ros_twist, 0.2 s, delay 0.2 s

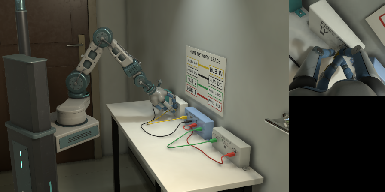R 572 -223 49, 60 -35 -72, -53 -85 -2, 21, tips 0 -20 157, 23 0 157, 0 20 158, 12 0 137. Base. Camera -939 -1351 666, 72 63 -28, 66 -75 0

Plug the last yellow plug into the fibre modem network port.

twist: {linear: {x: -0.035, y: 0.020, z: -0.005}, angular: {x: -0.13, y: -0.11, z: -0.01}}
gripper: {position: 0.020}
thumb: {thumb_x: 0.000, thumb_y: 0.000, thumb_z: 0.000}
index: {index_x: 0.000, index_y: 0.000, index_z: 0.000}
middle: {middle_x: 0.000, middle_y: 0.000, middle_z: 0.000}
ring: {ring_x: 0.000, ring_y: 0.000, ring_z: 0.000}
cmd_vel: {linear: {x: 0.000, y: 0.000}, angular: {z: 0.00}}
